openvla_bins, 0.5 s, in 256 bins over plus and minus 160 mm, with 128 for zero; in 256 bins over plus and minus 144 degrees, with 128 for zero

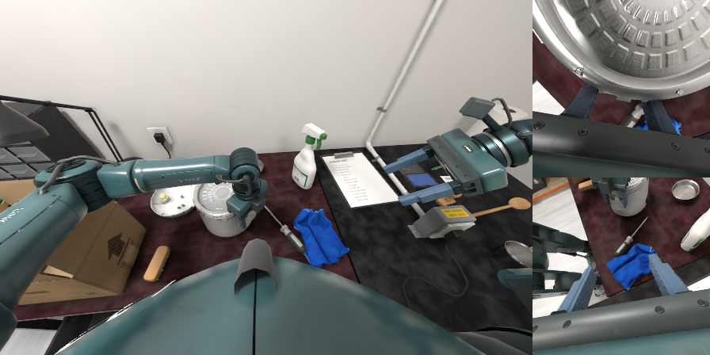R 268 11 360, -71 42 57, 12 -73 68, 74. L -48 115 533, -1 67 74, 59 -59 54, 59. Base. Head -2 47. Camera 580, 0 -68 -74

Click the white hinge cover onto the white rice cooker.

128 128 128 128 128 128 172 128 126 126 128 128 128 167 128 128 128 128 128
